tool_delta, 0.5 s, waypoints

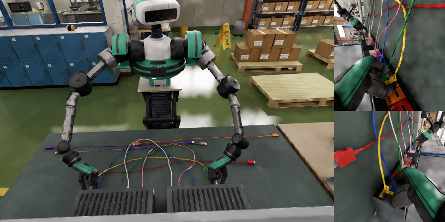R -369 747 441, 4 70 -72, 98 13 17, 5, tips 20 34 124, 16 62 125, 7 45 63, -10 44 55, -22 42 51. L 198 749 454, -2 71 -70, 99 -9 -12, 5, tips 20 -33 124, 16 -62 125, 7 -45 63, -10 -43 56, -22 -41 51. Base. Camera 795, -2 59 81, 100 3 0

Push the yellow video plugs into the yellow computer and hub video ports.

R495499508501499500495t496535483i507465481m500500500r500499500l500500500 L495502508499500500495t500465483i506535481m500500500r500500500l501500500 B500500500
